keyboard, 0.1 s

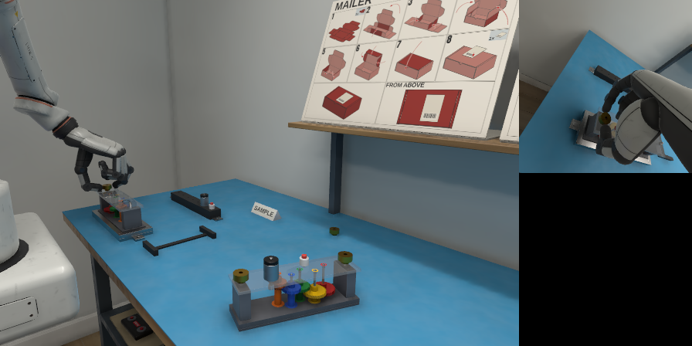R -427 287 1020, 3 100 3, 88 -4 47, 13, tips 19 42 155, 31 89 157, 9 63 98, -14 59 88, -31 58 79. Base. Camera 361, 0 23 97, 100 1 0

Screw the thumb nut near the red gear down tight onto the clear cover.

> x9 thumb -2 2 0 index 1 -1 0
